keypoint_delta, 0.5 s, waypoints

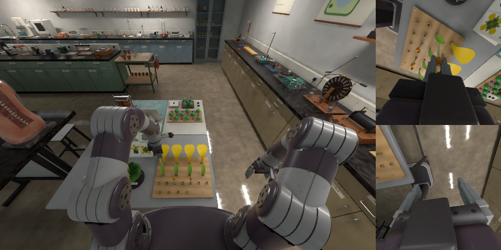R 373 671 292, 0 100 0, 100 0 0, 94. L -169 650 407, 1 100 0, -31 0 95, 15. Base. Camera 900, 0 70 71, 100 0 0

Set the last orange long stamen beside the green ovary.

R500500500500500500500500500 L350497507495499488500499511 B500500500
